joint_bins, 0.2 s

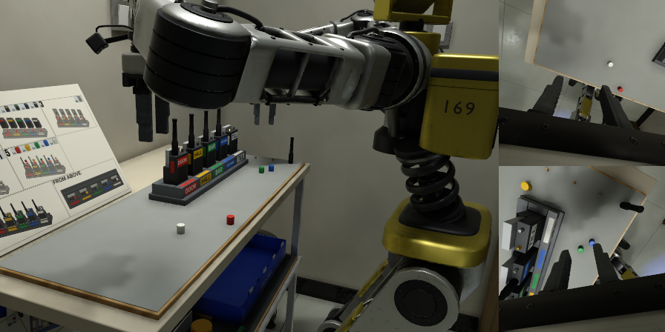R joints 117 47 -125 94 -73 75 84, 476 -264 958, 1 0 -100, -70 -71 0, 34. L joints 101 77 -82 118 -78 105 62, 350 336 1039, 0 0 -100, 33 -94 0, 54. Torso joints 393. Base. Camera -120 833 1180, 48 -83 -28, -86 -51 4

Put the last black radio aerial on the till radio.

124 161 133 143 110 135 33 78 127 129 128 128 127 127 128 126 129 128 128 128
